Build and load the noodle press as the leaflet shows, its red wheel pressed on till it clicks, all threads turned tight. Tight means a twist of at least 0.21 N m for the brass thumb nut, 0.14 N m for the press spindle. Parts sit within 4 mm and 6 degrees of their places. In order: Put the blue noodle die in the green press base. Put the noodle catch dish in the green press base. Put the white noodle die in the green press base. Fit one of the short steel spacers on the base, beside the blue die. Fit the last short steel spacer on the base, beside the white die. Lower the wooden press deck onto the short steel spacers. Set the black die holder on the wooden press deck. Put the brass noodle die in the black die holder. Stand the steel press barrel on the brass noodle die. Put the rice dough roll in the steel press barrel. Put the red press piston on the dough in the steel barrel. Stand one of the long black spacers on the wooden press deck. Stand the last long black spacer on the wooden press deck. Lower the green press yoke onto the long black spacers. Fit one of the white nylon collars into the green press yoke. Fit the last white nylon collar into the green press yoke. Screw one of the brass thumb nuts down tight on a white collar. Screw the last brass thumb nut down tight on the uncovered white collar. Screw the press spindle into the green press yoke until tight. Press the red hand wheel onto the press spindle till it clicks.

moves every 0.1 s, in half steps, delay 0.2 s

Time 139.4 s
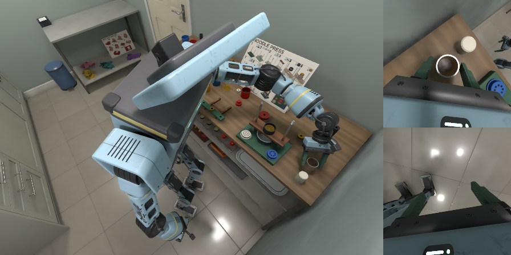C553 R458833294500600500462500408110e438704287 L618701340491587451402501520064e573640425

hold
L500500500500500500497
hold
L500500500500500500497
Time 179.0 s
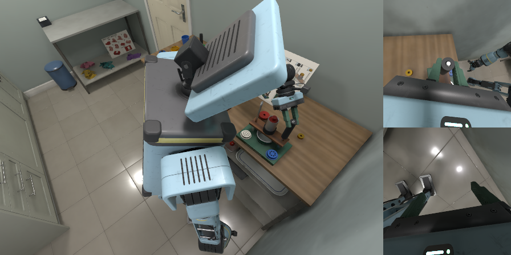C553 R514833287500600500514500401110e500704271 L592660367523571433405501468027e540630470

L500518500
L500508500
hold
L500502500
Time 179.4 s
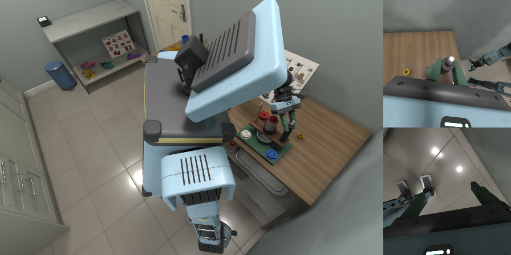C553 R514833287500600500514500401110e500704271 L592666368524571433405501468027e539633471

hold
L500502500500500500517
hold
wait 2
L500496500
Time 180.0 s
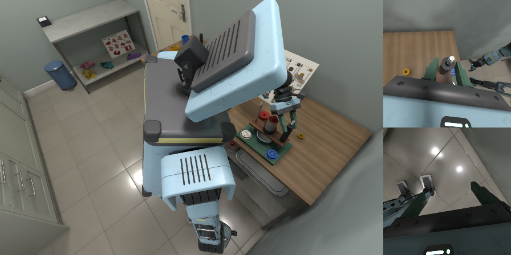C553 R514833287500600500515500401110e500704271 L592666368523571433405501468044e539633471

L500478500
L500456500
L500446500
L499446503
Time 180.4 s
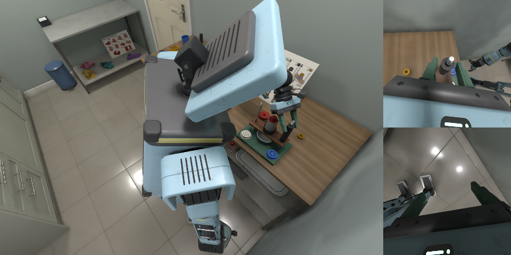C553 R514833287500600500514500401110e500704271 L592664368523571433405501468044e539633471

L499448516500498500500
L496452532500494500500
L491470560500486500500
L488490584500482500500e444490560
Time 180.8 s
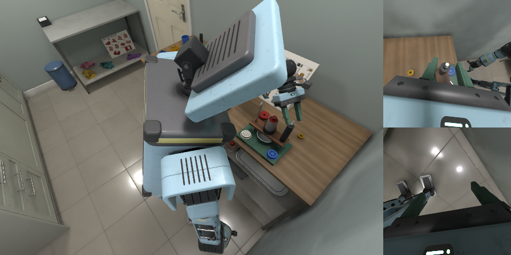C553 R514833287500600500514500401110e500704271 L591652369524571433405501467044e539627471

L487500590500482500500e435494564
L486500582500482500500
L490500563500486500500
L495500542501492502500
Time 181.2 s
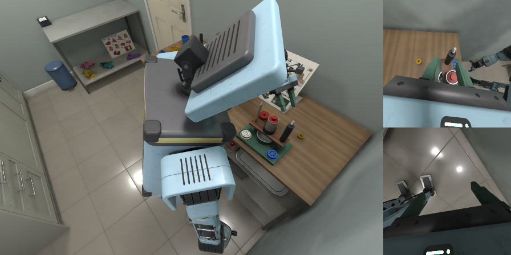C553 R514833287500600500515500401110e500704271 L589648385532570437410501456044e529624483

L498502521501496502500
hold
hold
L500500500
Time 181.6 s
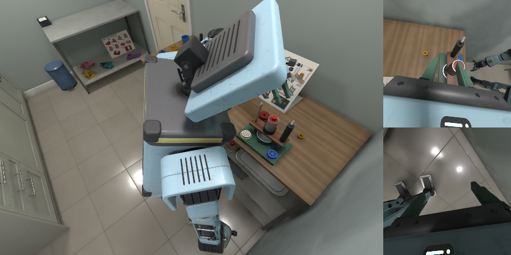C553 R514833287500600500514500401110e500704271 L588648395536571439414501449044e521625489

hold
B499502500
B497506501
B494511502
B492515503
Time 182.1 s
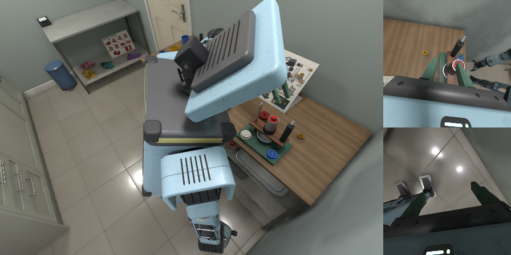C553 R513833288500600500515500401110e500704271 L587649396536571439414501449044e521625489

B490518503
B488522503
B486526504
B485528505
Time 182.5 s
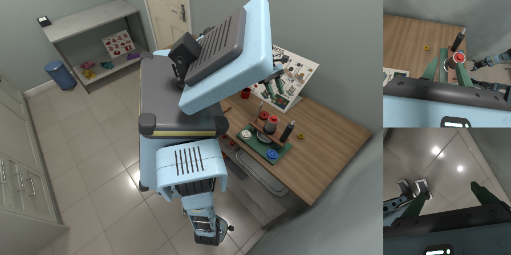C553 R509833295500600500515500401110e496704277 L582649403537571440414501449044e516625495

B483531505
B482533506
B481535506
B481536506
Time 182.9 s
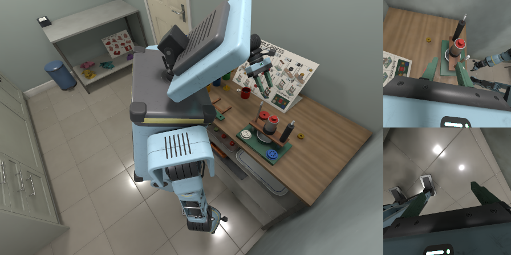C553 R501833307500600500517500401110e489704289 L573649417538571440415501447044e505625507

B480537506
B480537506
B480537506
B480536506
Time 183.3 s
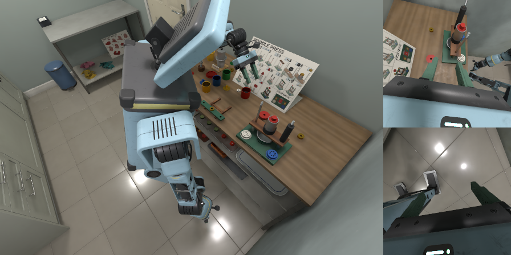C553 R491833322500600500519500402110e480704304 L560649434539571441416501446044e491625522

B481535506
B482533506
B483531506
B485529505
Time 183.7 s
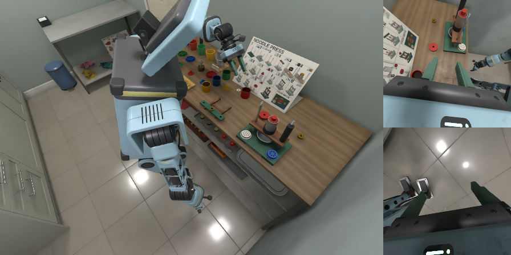C553 R481833337500600500521500402110e469704318 L548648450540571442417501444044e477625537

B486526504
B488523504
B490519503
B492515503
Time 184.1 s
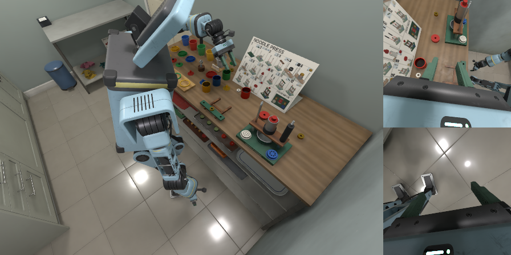C553 R472833348500600500522500402110e461704330 L538649462541571442418501443044e466625549

B494511502
B496507501
B498503500
hold
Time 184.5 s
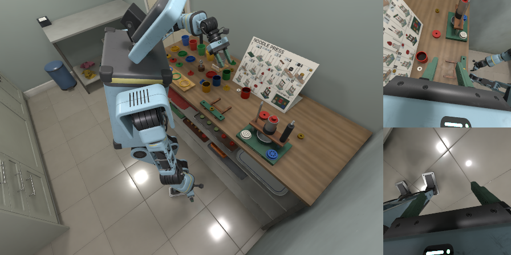C553 R468833354500600500523500403110e457704336 L533648468541571443418501442044e459625555

hold
L497504531500488500500
L492508566500474500500
L487510590500466500500
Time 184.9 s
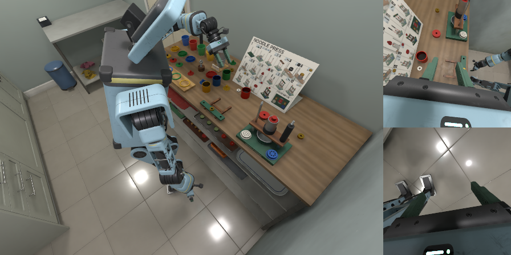C553 R468833354500600500523500403110e456704337 L533649469542571443419501442044e459625556

L486510602500460500500
L486512607500458500500
L486512607500458500500
L486512607500458500500
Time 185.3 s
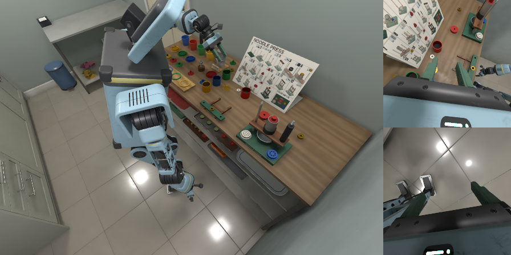C553 R468833354500600500523500403110e456704337 L530651490556571457438501421044e444625563

L486512610500458500500
L486512610500458500500
L483514609501458502500
L483512609503458501500
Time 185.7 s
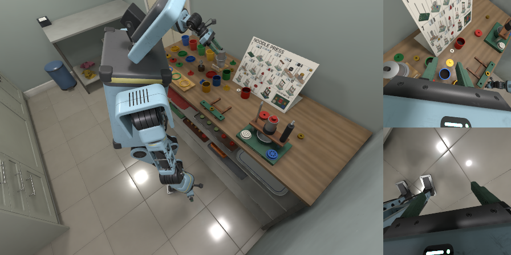C553 R468833354500600500523500403110e456704337 L527654514567570476466500406044e427626566

L481512610502458499500
L481512610500458500500
L481512610500458500500
L480512609500458500500
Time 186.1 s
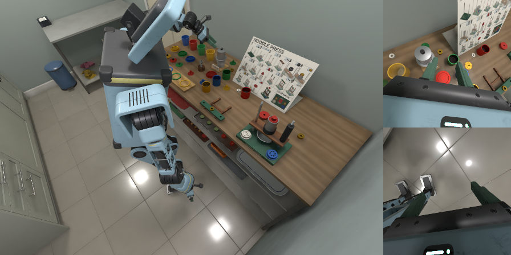C553 R468833354500600500523500403110e456704337 L523656538571570499498501400044e414625567

L480512609501458502500
L479512610501458502500
L479512610500458500500
L477512608500458500500
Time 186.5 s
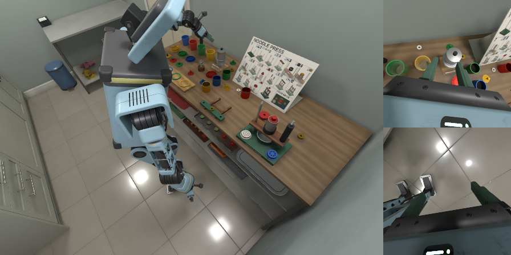C553 R468833354500600500523500403110e456704337 L519659562568571521529500404044e407624566

L477512608502458499500
L477514608502458499500
L476512606501458502500
L476512606501458502500
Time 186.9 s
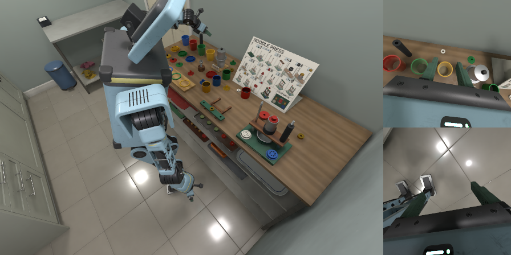C553 R468833354500600500523500403110e456704337 L514662587558570541558500419044e405624566

L476514606500456500500
L475518605500456500500e532506504
L474522603500456500500e538502503
L477524596502454499500
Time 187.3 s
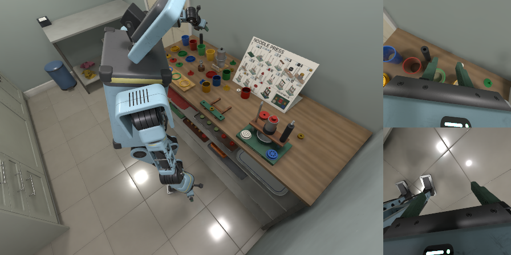C553 R468833354500600500523500403110e456704337 L509665611541571557582500442044e409626567

L477530586503456501500
L484536557501466502500
L492532530500476500500
L495520511502486499500
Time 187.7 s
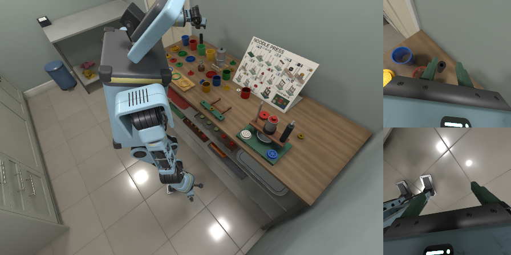C553 R468833354500600500523500403110e456704338 L504671631520571568596500472044e419627567

L498506501
hold
hold
L502522499498502501500
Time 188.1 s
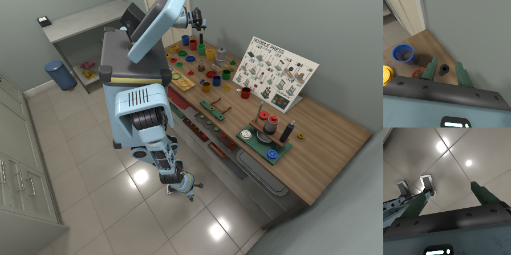C553 R468833354500600500523500403110e456704338 L503675633514570570598500480044e423629567

L502544499
L500552500
L498548501
L499542498
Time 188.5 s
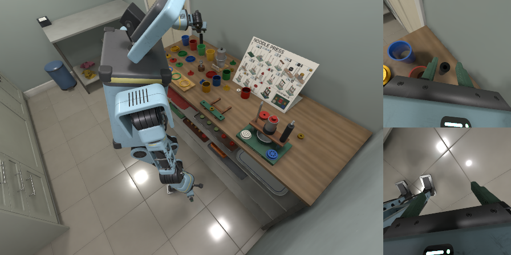C553 R468833354500600500523500403110e456704338 L503681633514571569598500479044e424630567

L501534497
L500520500
hold
hold
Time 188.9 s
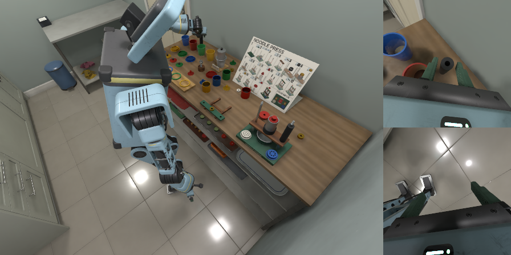C553 R468833354500600500523500403110e456704338 L503689633514571569598500479044e425633566

L500500500
L500500500500500500495
hold
L500500500500500500495
hold
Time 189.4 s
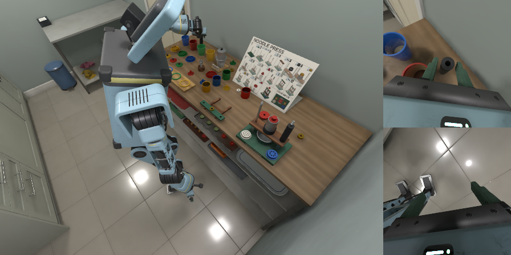C553 R468833354500600500523500403110e456704338 L503690633514571569598500479039e425633566

L500500500500500500495
hold
L500500500500500500495
hold
